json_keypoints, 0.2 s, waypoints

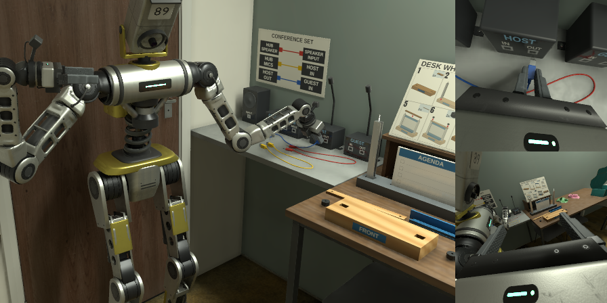R 265 -276 454, 30 95 -7, 95 -30 4, 110. L 154 757 52, -4 63 -77, 100 4 -2, 14. Base. Camera 1496 -778 737, -74 58 -35, 61 80 3
{"right": {"points": [229.0, -389.9, 462.3, 203.6, -256.2, 451.2, 327.4, -295.4, 456.6]}, "left": {"points": [158.9, 681.2, 145.0, 171.2, 757.9, 52.0, 137.2, 756.6, 52.6]}, "base": [0.0, 0.0, 0.000]}

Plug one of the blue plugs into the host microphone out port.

{"right": {"points": [228.9, -389.9, 462.3, 203.4, -256.3, 451.2, 327.2, -295.4, 456.7]}, "left": {"points": [162.3, 687.4, 136.7, 167.9, 764.6, 44.0, 140.8, 761.9, 44.1]}}
